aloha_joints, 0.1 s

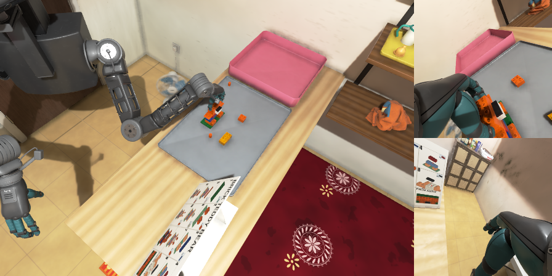R joints 96 15 -82 80 -119 84 -116, 637 10 1011, 0 0 -100, 100 0 0, 96, tips 15 -12 123, 21 106 124, 4 106 125, -13 107 122. L joints 46 4 65 117 -75 -97 26, 208 671 899, -2 -1 -100, 67 -75 -1, 58, tips 14 -11 124, 24 -83 125, 6 -83 125, -10 -43 55. Torso joints 229. Base. Camera 949 424 1781, -53 16 -83, 21 98 5
[0.798, 0.066, 1.128, 2.042, -1.303, -1.686, 0.451, 0.60, 0.014, -0.011, 0.124, 0.024, -0.083, 0.125, 0.006, -0.083, 0.125, -0.010, -0.043, 0.055, 1.679, 0.270, -1.437, 1.392, -2.077, 1.463, -2.026, 1.00, 0.015, -0.012, 0.123, 0.021, 0.106, 0.124, 0.004, 0.106, 0.125, -0.013, 0.107, 0.122, 0.229, 0.000, 0.000, 0.000]

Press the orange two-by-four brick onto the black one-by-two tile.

[0.794, 0.062, 1.135, 2.049, -1.299, -1.685, 0.446, 0.45, 0.017, -0.040, 0.119, 0.023, -0.069, 0.124, 0.005, -0.069, 0.122, -0.010, -0.042, 0.056, 1.680, 0.270, -1.437, 1.393, -2.077, 1.464, -2.026, 1.00, 0.015, -0.012, 0.123, 0.021, 0.106, 0.124, 0.004, 0.106, 0.125, -0.013, 0.107, 0.122, 0.228, 0.000, 0.000, 0.000]
